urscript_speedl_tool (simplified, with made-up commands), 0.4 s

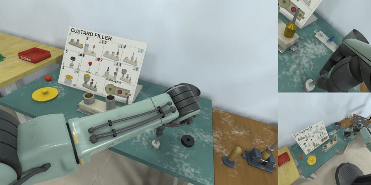R 128 448 398, 0 100 0, 24 0 97, 0, tips 20 42 148, 22 68 150, 8 53 83, -13 49 74. Camera 545, 7 58 81, 99 -11 0

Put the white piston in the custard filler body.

speedl(in_tool([0.026, 0.030, -0.050, -0.02, 0.00, 0.00]), a=5)
rq_move(255)
set_thumb([0.000, 0.000, 0.000])
set_index([0.000, 0.000, 0.000])
set_middle([0.000, 0.000, -0.010])
set_ring([0.000, 0.003, -0.011])
